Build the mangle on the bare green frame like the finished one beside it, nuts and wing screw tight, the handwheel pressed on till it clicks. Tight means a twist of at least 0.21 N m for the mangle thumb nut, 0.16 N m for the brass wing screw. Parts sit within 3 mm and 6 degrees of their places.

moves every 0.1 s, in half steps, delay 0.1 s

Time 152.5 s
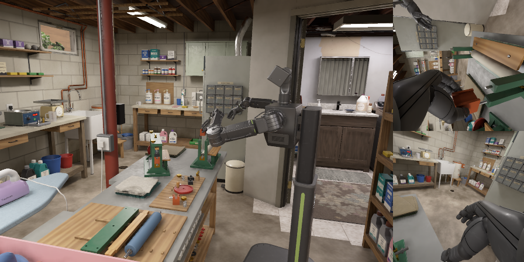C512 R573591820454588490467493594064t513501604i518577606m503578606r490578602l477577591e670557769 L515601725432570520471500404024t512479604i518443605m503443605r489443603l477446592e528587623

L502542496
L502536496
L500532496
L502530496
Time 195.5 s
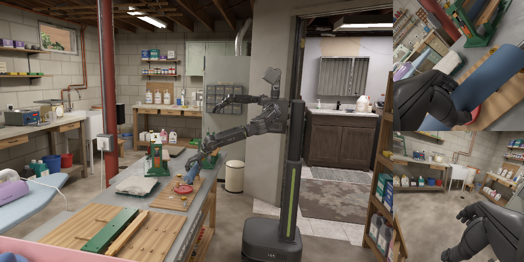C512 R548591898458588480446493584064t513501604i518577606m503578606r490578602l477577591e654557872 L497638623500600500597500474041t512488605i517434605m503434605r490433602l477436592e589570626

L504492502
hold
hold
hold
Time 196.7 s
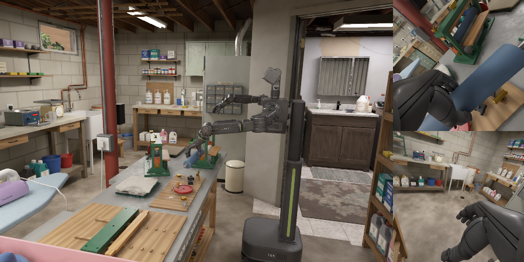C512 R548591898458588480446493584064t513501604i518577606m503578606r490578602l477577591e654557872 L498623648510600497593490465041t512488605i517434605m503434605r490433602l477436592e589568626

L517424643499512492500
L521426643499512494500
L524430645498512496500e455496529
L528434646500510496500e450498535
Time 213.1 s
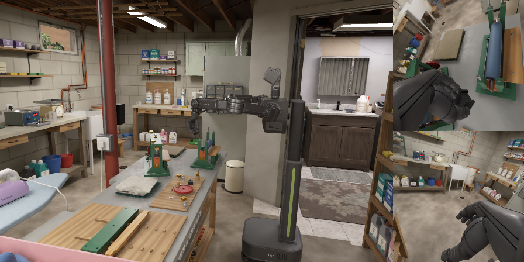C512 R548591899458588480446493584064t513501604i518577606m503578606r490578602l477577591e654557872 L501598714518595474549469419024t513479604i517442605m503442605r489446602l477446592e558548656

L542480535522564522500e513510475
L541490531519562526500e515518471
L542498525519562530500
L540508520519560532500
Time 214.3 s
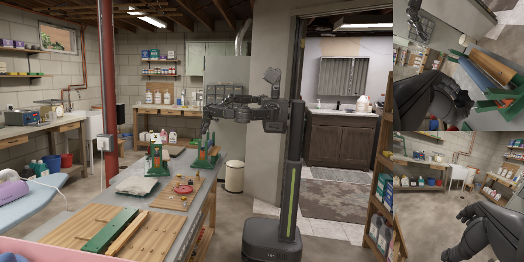C512 R548591899458588480446493584064t513501604i518577606m503578606r490578602l477577591e654557872 L515601725461592506474495404024t512479604i517442605m503442605r489446602l477446592e568558642

hold
hold
L502512500506502501500
L502524500510504501500
L502538500
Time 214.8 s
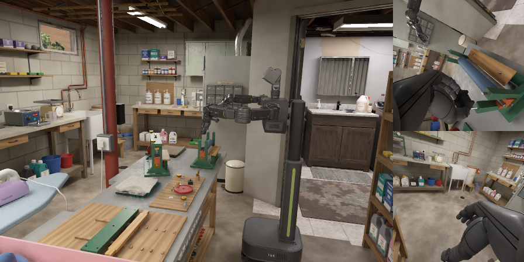C512 R548591899458588480446493584064t513501604i518577606m503578606r490578602l477577591e654557872 L515601725461592507473495404024t512479604i517442605m503442605r489446602l477446592e568559641

L502546500
L502548498
L502544498e496508504
L502538498
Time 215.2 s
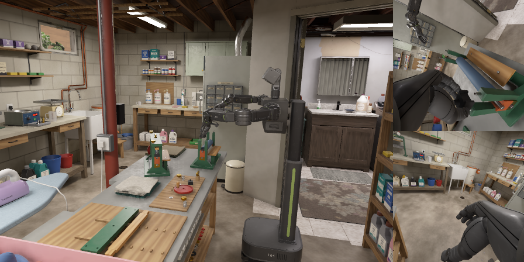C512 R548591899458588480446493584064t513501604i518577606m503578606r490578602l477577591e654557872 L515608725461591511471499404024t512479604i517442605m503442605r489446602l477446592e568562641

L502534498
L502530498
L502528498
hold
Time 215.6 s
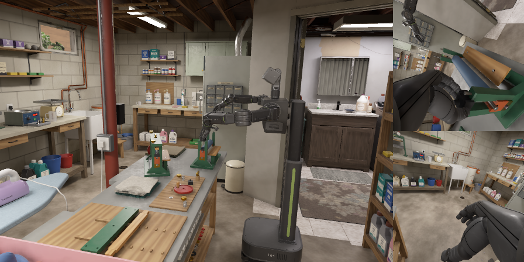C512 R548591899458588480446493584064t513501604i518577606m503578606r490578602l477577591e654557872 L515615725461591511471499404024t512479604i517442605m503442605r489446602l477446592e568563641

L502510498
hold
hold
hold
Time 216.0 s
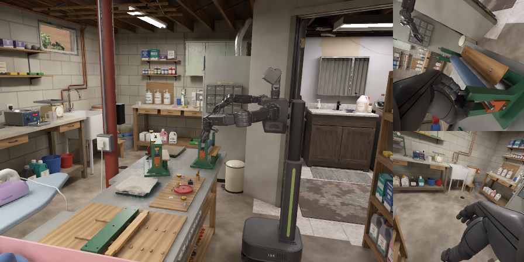C512 R548591899458588480446493584064t513501604i518577606m503578606r490578602l477577591e654557872 L515617725461591511471499404024t512479604i517442605m503442605r489446602l477446592e568564641

L504504498504500515500
L506508497509500531500
L507512495514500542500
L509512495515500546500
L507512495515500548500
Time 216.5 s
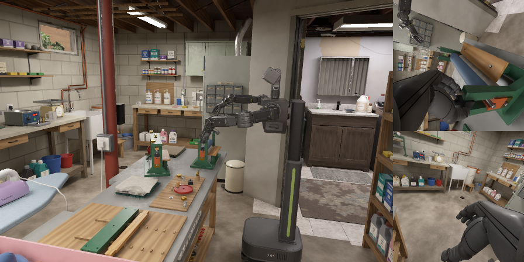C512 R548591899458588480446493584064t513501604i518577606m503578606r490578602l477577591e654557872 L515618725449585514471499404024t512479604i517442605m503442605r489446602l477446592e571565638

L506514497515500548500t500484496m501506498r500501500
L506516497515502548500
L508516497515502548500
L508518499515502548500
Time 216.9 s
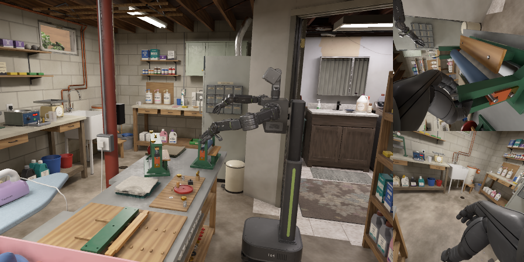C512 R548591899458588480446493584064t513501604i518577606m503578606r490578602l477577591e654557872 L515620725429567520472499404024t512478604i517442605m504441606r490450601l477446592e576568634

L508520499515502548500
L506532497510502537500
L504544496507500525500
L502548496
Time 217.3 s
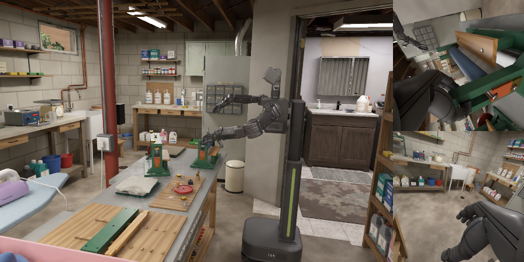C512 R548591898458588480446493584064t513501604i518577606m503578606r490578602l477577591e654557872 L515622725415546526471500404024t511479604i517442605m504441606r489450601l477446592e582578632

L502544496
L502530496
Lt503484496m500507497r500499500
hold
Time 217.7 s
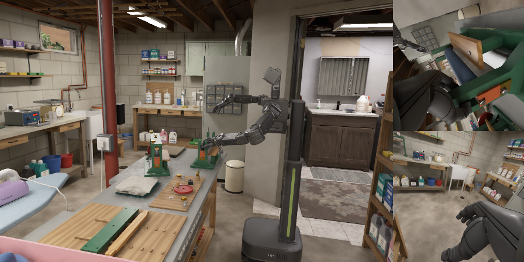C512 R548591899458588480446493584064t513501604i518577606m503578606r490578602l477577591e654557872 L515629725413541526471500404024t511479604i517442605m504441606r489450601l477446592e585586632

hold
hold
L502500498500500500500
hold
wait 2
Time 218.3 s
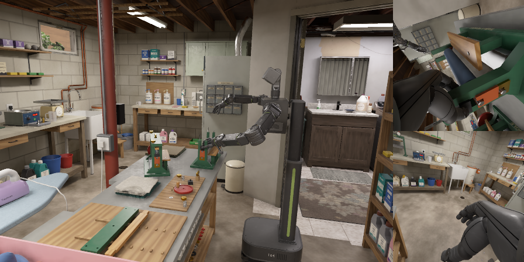C512 R548591899458588480446493584064t513501604i518577606m503578606r490578602l477577591e654557872 L515629725412540527471500404024t511479604i517443605m504442606r489449601l477446592e585587632

Lt502490498i501505499m500504499
Lt500498500i500501500m500501500
L502500498t500501500i500499500m500499500r500499500l500499500
Lt500501500i500498500m500498500r500498500l500498500
Lt500501500i500497500m500498500r500497500l500497500
Lt500502500i500496500m500497500r500497500l500497500
Lt500506499i500492500m500495499r500490500l500491500
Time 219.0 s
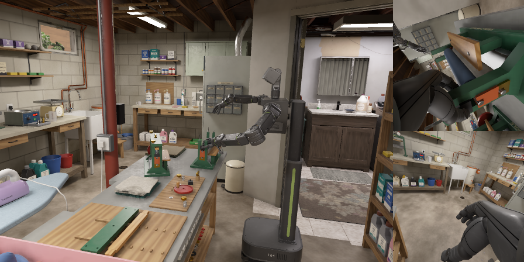C512 R548591899458588480446493584064t513501604i518577606m503578606r490578602l477577591e654557872 L515629725412540526471500404028t511482605i517441605m504440606r489447601l477444592e585587632

Lt501505499i501491500r500489501l500490500
Lt501503500i501491501
Li502490500m500499500
Li502490501
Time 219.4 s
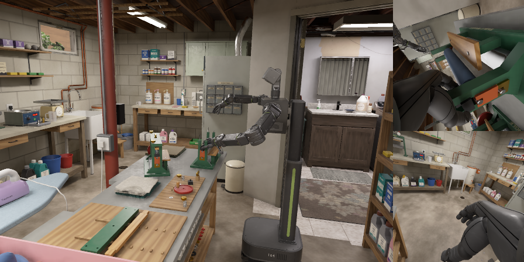C512 R548591898458588480446493584064t513501604i518577606m503578606r490578602l477577591e654557872 L515629725412540526471500404037t512486604i517439605m504435605r489437602l477434592e585587632

Li502489500
Li502489501
Li502488501l499500500
hold
Li502487500
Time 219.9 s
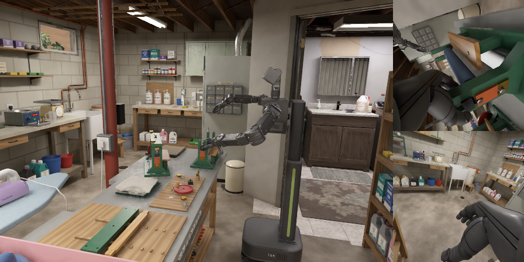C512 R548591898458588480446493584064t513501604i518577606m503578606r490578602l477577591e654557872 L515629724412540526471500404038t512486604i517437605m504435605r489436602l477433592e585587632

Li502487500
hold
L504498504t501499500i501494501
L502490504m500501500
L502476502498500500500i501493501
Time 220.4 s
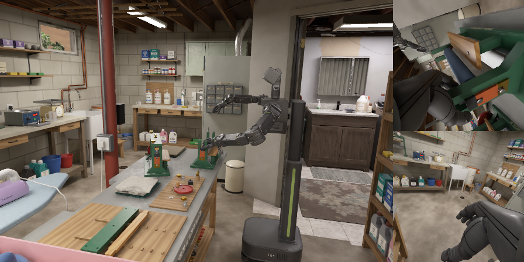C512 R548591898458588480446493584064t513501604i518577606m503578606r490578602l477577591e654557872 L515629724412540526471500404038t512486604i517437605m504435605r489436602l477433592e585587632

L502456500
L502436498i500499500
L502420498i500504499
L502414496502498500500
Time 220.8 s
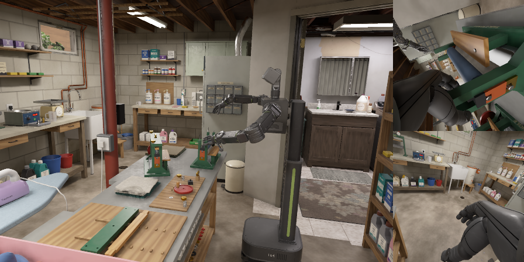C512 R548591899458588480446493584064t513501604i518577606m503578606r490578602l477577591e654557872 L515623725413541526471499404040t513486605i518431606m504436605r489436602l477433592e584582631

L507416493506488497500i500503500
L513424487511476491500
L517428478518462486500
L516432466522452482500
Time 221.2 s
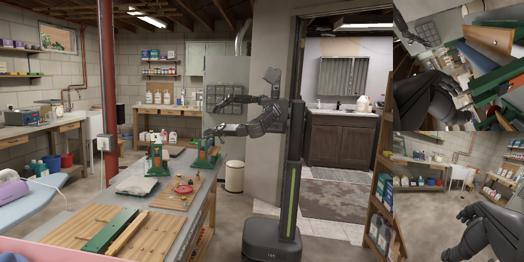C512 R548591899458588480446493584064t513501604i518577606m503578606r490578602l477577591e654557872 L516612724412541524474501403038t513486604i518435605m504436605r489435602l477433592e585576629

L511442451524444481500
L504454440524440481500
L497472431522438478500
L490490423520438478500
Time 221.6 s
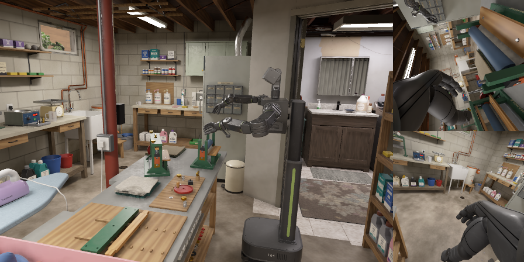C512 R548591899458588480446493584064t513501604i518577606m503578606r490578602l477577591e654557872 L518601717414550502506515401037t513486604i518435606m504436605r489435602l477433592e589574626

L483506416518438478500
L480522409519436476500
L474534403517436476500
L471546398517436476500
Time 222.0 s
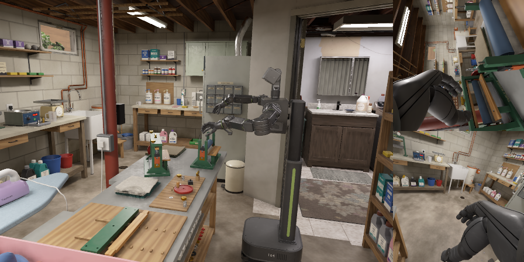C512 R548591899458588480446493584064t513501604i518577606m503578606r490578602l477577591e654557872 L516601703424562480541522412037t513486604i518435606m504436605r489435602l477433592e592571624

L465558394515436475500
L462570391515436475500
L458580389515436475500
L454586386515436475500
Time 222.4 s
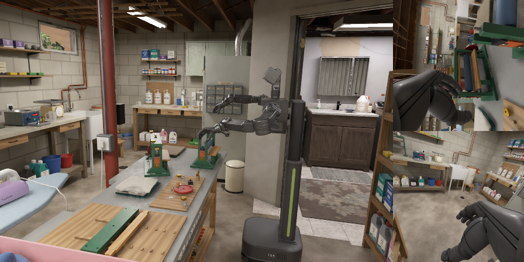C512 R548591899458588480446493584064t513501604i518577606m503578606r490578602l477577591e654557872 L511610686444574463572522434037t513486604i518435606m504436605r489435602l477433592e593571624

L454592386513438475500
L452598388513440477500e474538521
L452602390513442477500
L451602392514442479500
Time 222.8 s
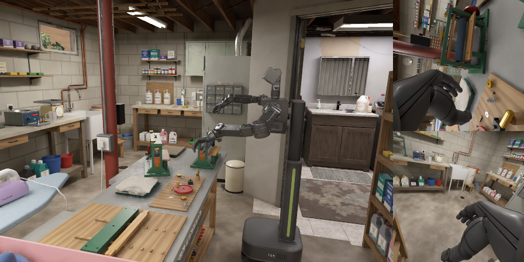C512 R548591899458588480446493584064t513501604i518577606m503578606r490578602l477577591e654557872 L503625668470583454593514465037t513486604i518435606m504436605r489435602l477433592e590576626

L453600398512446481500
L458594409512452483500
L464580424510462485500
L472564441507470489500
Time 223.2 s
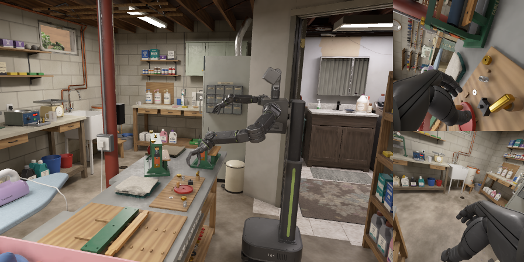C512 R548591898458588480446493584064t513501604i518577606m503578606r490578602l477577591e654557872 L496641651494589455600505496037t513486604i518435606m504436605r489435602l477433592e585584631

L484540462505482494500
hold
hold
L500502498
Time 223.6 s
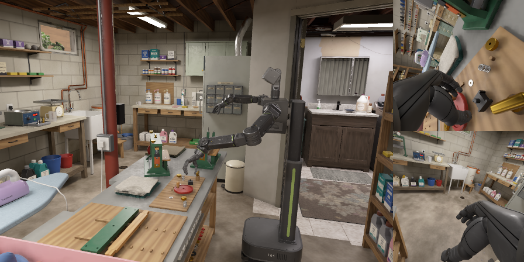C512 R548591898458588480446493584064t513501604i518577606m503578606r490578602l477577591e654557872 L493649644504591458600500509037t513486604i518435606m504436605r489435602l477433592e582588635

hold
hold
L500520502
L500538504
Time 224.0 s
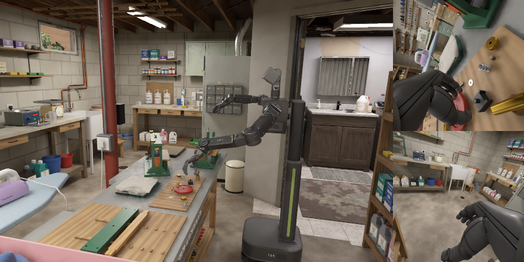C512 R548591899458588480446493584064t513501604i518577606m503578606r490578602l477577591e654557872 L492649644504591458600500509037t513486604i518435606m504436605r489435602l477433592e582589636

L502554504
L502556502
L502552500
L502540500
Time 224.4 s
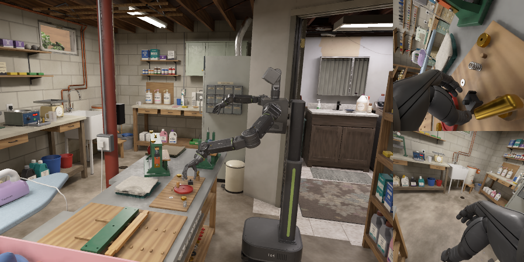C512 R548591899458588480446493584064t513501604i518577606m503578606r490578602l477577591e654557872 L492656644504591458600500509037t513486604i518435606m504436605r489435602l477433592e581592638

L502524500
L502512500
hold
hold
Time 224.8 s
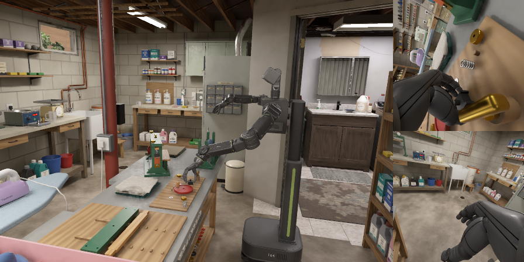C512 R548591899458588480446493584064t513501604i518577606m503578606r490578602l477577591e654557872 L492662644504591458600500509037t513486604i518435606m504436605r489435602l477433592e580595640

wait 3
L502498500
hold
hold
Lt500495500i500506500m500504500r500505500l500505500
hold
Li500506500m500505500r500505500l500505500
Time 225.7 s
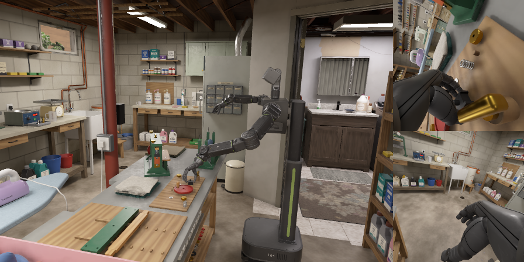C512 R548591899458588480446493584064t513501604i518577606m503578606r490578602l477577591e654557872 L492662644504591458600500509036t513485605i518437606m504437605r489436602l477434592e580595640

Lt500496500i500506500m500504500r500505500l500505500
Lt500496500i500506500m500504500r500505500l500505500
Lt500501500i500501499m500505500r500505500l500505500
Lt500496499i499504499m500501500r500505500l500506500
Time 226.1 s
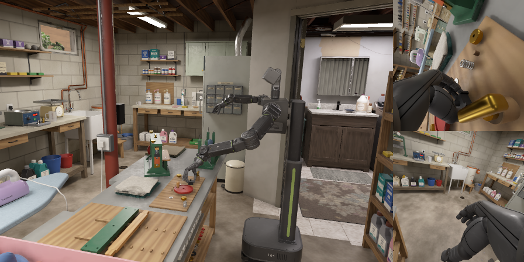C512 R548591899458588480446493584064t513501604i518577606m503578606r490578602l477577591e654557872 L492662644504591458600500509027t513482605i518443606m504442605r489444602l477442592e580595640

Lt501488497i499507498m500501499r500504500
Lt501480495i499510498m500502499
Lt501480494i500511497m500503498r500503499
L502494500t501481495m500504499r500504499
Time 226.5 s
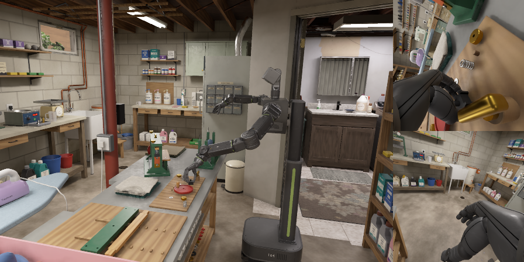C512 R548591899458588480446493584064t513501604i518577606m503578606r490578602l477577591e654557872 L492662644504591458600500509025t513480604i517443606m503443605r489447603l477447592e580595640

L502484500i500512496
L502470500r501505498
L502456500i499512497
L502444500
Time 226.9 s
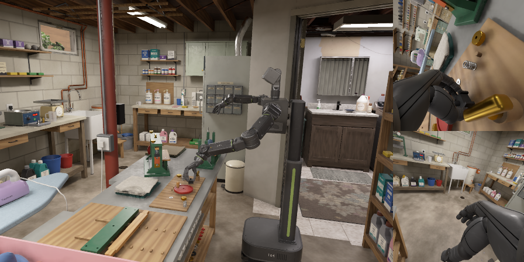C512 R548591898458588480446493584064t513501604i518577606m503578606r490578602l477577591e654557872 L492659645504591458600500509024t513480604i518444605m503443605r489447603l477447592e581594639

L502440498
L500448498
L500466500
hold
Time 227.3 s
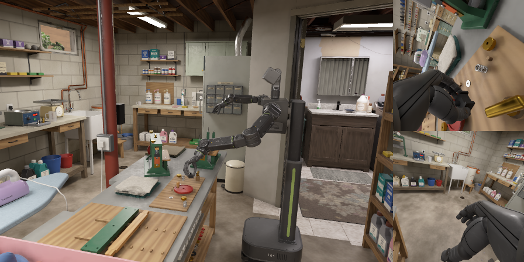C512 R548591899458588480446493584064t513501604i518577606m503578606r490578602l477577591e654557872 L492651645503591458600500509024t514480604i517443606m503443605r490448602l477447592e581590637

hold
hold
L502498498t499482495r500503499
L504494502
L508476521502506500500
